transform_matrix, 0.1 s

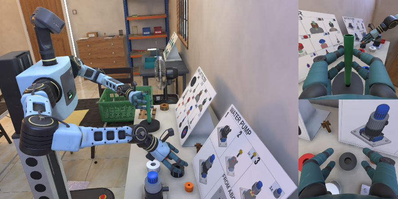R 570 -336 864, 68 16 -72, 22 -98 0, 67, tips 19 -42 131, 19 42 131, -19 42 131, -19 -42 131. L 483 46 941, 57 -81 -10, -82 -58 1, 13, tips 18 15 130, 19 -14 130, -19 -15 130, -19 15 131. Base. Camera 450 -1060 1451, 4 91 -40, 100 -7 -7
right matrix: 0.701 0.222 0.678 0.570 0.157 -0.975 0.157 -0.336 0.696 -0.004 -0.718 0.864; gripper: 0.067; thumb: 0.019 -0.042 0.131; index: 0.019 0.042 0.131; middle: -0.019 0.042 0.131; ring: -0.019 -0.042 0.131
left matrix: 0.063 -0.816 0.574 0.483 -0.076 -0.577 -0.813 0.046 0.995 0.008 -0.098 0.941; gripper: 0.013; thumb: 0.018 0.015 0.130; index: 0.019 -0.014 0.130; middle: -0.019 -0.015 0.130; ring: -0.019 0.015 0.131
base: 0.000 0.000 0.000

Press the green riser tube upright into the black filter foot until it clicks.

right matrix: 0.701 0.222 0.678 0.570 0.156 -0.975 0.157 -0.336 0.696 -0.004 -0.718 0.864; gripper: 0.068; index: 0.019 0.042 0.132; middle: -0.019 0.042 0.132; ring: -0.019 -0.042 0.132
left matrix: 0.063 -0.816 0.574 0.482 -0.076 -0.577 -0.813 0.046 0.995 0.008 -0.098 0.938; gripper: 0.000; thumb: 0.019 -0.007 0.120; index: 0.020 0.023 0.104; middle: -0.018 0.023 0.103; ring: -0.018 -0.021 0.107
